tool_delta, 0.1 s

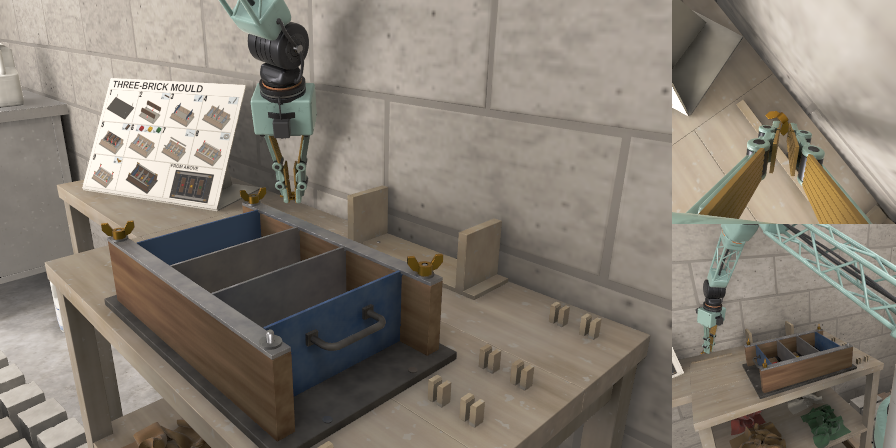R -102 393 1252, 2 95 32, 100 1 -8, 12. Base. Camera 448, -1 35 94, 100 2 0

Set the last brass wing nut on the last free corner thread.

R458504485511499478488 B500500500
